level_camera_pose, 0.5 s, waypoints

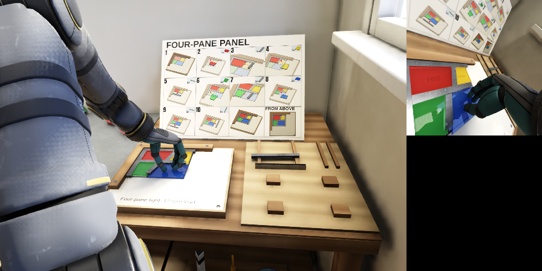R -105 375 615, 0 100 0, 93 0 36, 11, tips 13 27 104, 20 51 105, 5 51 105. Base. Camera 1269, -3 44 90, 100 7 0
R474594404500600500593500536011t500500500i500500500m500500500 B500500500

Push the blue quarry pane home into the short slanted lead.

R474590402500600499593500536012i500500501
